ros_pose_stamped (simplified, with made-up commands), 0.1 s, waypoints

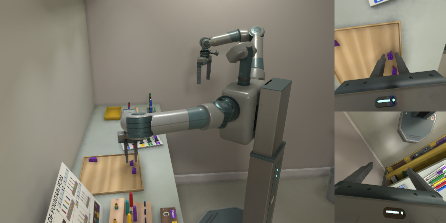R 470 -358 304, 0 0 -100, 0 100 0, 128. L 487 416 38, 0 0 -100, -70 -71 0, 36. Base. Camera -452 1459 886, 52 -77 -38, -83 -56 0
right_pose: {position: {x: 0.4698, y: -0.3579, z: 0.3040}, orientation: {x: 0.000, y: -1.000, z: 0.000, w: 0.001}}
right_gripper: {position: 0.1280}
left_pose: {position: {x: 0.4869, y: 0.4163, z: 0.0379}, orientation: {x: 0.925, y: -0.380, z: -0.001, w: 0.000}}
left_gripper: {position: 0.0360}
base: {forward: 0.0000, left: 0.0000, turn_left: 0.000}

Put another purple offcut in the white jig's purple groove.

right_pose: {position: {x: 0.4696, y: -0.3586, z: 0.3039}, orientation: {x: 0.000, y: -1.000, z: -0.001, w: 0.001}}
left_pose: {position: {x: 0.4868, y: 0.4160, z: 0.0304}, orientation: {x: 0.925, y: -0.381, z: 0.001, w: -0.001}}
base: {forward: 0.0002, left: -0.0003, turn_left: -0.001}
